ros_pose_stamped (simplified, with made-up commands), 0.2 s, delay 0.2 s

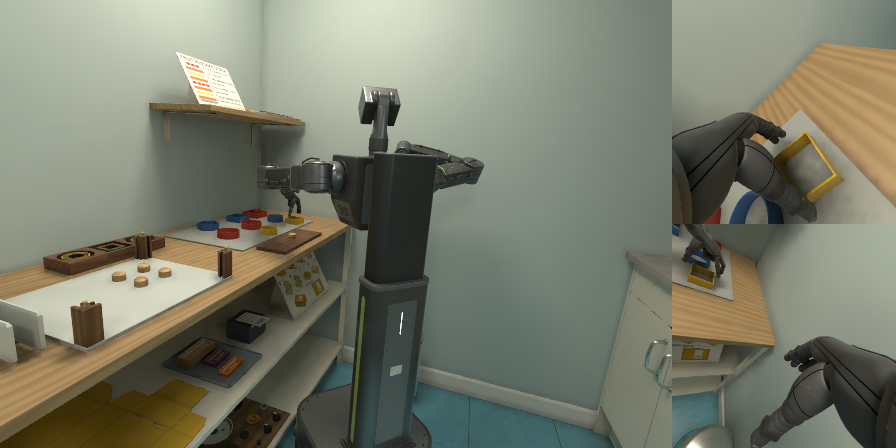R 406 -289 225, 0 0 -100, 100 0 0, 81, tips 13 -10 103, 18 89 104, 3 90 105, -11 90 102, -24 88 86. L 677 55 60, -1 0 -100, -65 76 0, 81, tips 13 8 104, 20 -86 105, 5 -87 105, -8 -34 55, -18 -33 50. Base. Camera -983 678 406, 87 -45 -22, -45 -89 6
right_pose: {position: {x: 0.4062, y: -0.2892, z: 0.2250}, orientation: {x: -0.707, y: -0.707, z: 0.000, w: 0.001}}
right_gripper: {position: 0.0806}
right_thumb: {thumb_x: 0.0125, thumb_y: -0.0104, thumb_z: 0.1033}
right_index: {index_x: 0.0177, index_y: 0.0890, index_z: 0.1043}
right_middle: {middle_x: 0.0033, middle_y: 0.0896, middle_z: 0.1053}
right_ring: {ring_x: -0.0105, ring_y: 0.0899, ring_z: 0.1022}
right_little: {little_x: -0.0237, little_y: 0.0879, little_z: 0.0858}
left_pose: {position: {x: 0.6774, y: 0.0550, z: 0.0601}, orientation: {x: 0.344, y: -0.939, z: 0.001, w: 0.003}}
left_gripper: {position: 0.0806}
left_thumb: {thumb_x: 0.0130, thumb_y: 0.0080, thumb_z: 0.1040}
left_index: {index_x: 0.0201, index_y: -0.0865, index_z: 0.1052}
left_middle: {middle_x: 0.0052, middle_y: -0.0869, middle_z: 0.1055}
left_ring: {ring_x: -0.0084, ring_y: -0.0337, ring_z: 0.0554}
left_little: {little_x: -0.0180, little_y: -0.0331, little_z: 0.0501}
base: {forward: 0.0000, left: 0.0000, turn_left: 0.000}

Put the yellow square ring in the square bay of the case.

right_pose: {position: {x: 0.4057, y: -0.2883, z: 0.2255}, orientation: {x: -0.707, y: -0.707, z: 0.000, w: 0.001}}
left_pose: {position: {x: 0.6805, y: 0.0492, z: 0.0585}, orientation: {x: 0.338, y: -0.941, z: 0.006, w: 0.001}}
left_thumb: {thumb_x: 0.0130, thumb_y: 0.0080, thumb_z: 0.1042}
left_index: {index_x: 0.0200, index_y: -0.0865, index_z: 0.1054}
left_middle: {middle_x: 0.0050, middle_y: -0.0878, middle_z: 0.1055}
left_ring: {ring_x: -0.0085, ring_y: -0.0339, ring_z: 0.0550}
left_little: {little_x: -0.0178, little_y: -0.0331, little_z: 0.0502}
